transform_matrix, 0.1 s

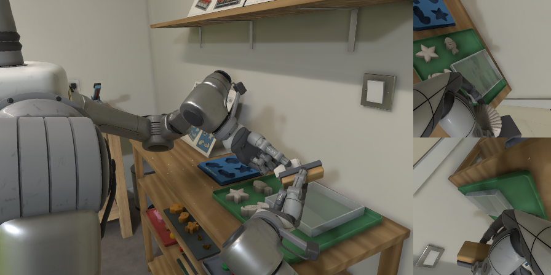R 536 -175 189, 76 27 60, 50 34 -79, 19, tips 15 28 133, 17 78 136, 7 49 68, -11 46 61. L 542 -120 199, 33 -87 -36, -55 -49 68, 31, tips 13 -18 134, 20 -81 136, 7 -49 67, -11 -46 60. Base. Camera 55 -554 480, 51 80 -31, 83 -55 -4
right matrix: 0.414 0.505 0.757 0.536 -0.902 0.342 0.265 -0.175 -0.125 -0.793 0.597 0.189; gripper: 0.019; thumb: 0.015 0.028 0.133; index: 0.017 0.078 0.136; middle: 0.007 0.049 0.068; ring: -0.011 0.046 0.061
left matrix: 0.768 -0.551 0.327 0.542 0.024 -0.485 -0.874 -0.120 0.640 0.679 -0.360 0.199; gripper: 0.031; thumb: 0.013 -0.018 0.134; index: 0.020 -0.081 0.136; middle: 0.007 -0.049 0.067; ring: -0.011 -0.046 0.060
base: 0.000 0.000 0.000

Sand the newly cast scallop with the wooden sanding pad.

right matrix: 0.413 0.504 0.759 0.538 -0.902 0.342 0.264 -0.174 -0.126 -0.793 0.595 0.190; gripper: 0.004; thumb: 0.029 0.058 0.123; index: 0.021 0.044 0.123; middle: 0.007 0.049 0.069
left matrix: 0.768 -0.552 0.325 0.557 0.018 -0.488 -0.873 -0.132 0.640 0.676 -0.365 0.203; gripper: 0.016; thumb: 0.014 -0.052 0.125; index: 0.021 -0.047 0.125; middle: 0.007 -0.048 0.068; ring: -0.011 -0.046 0.061
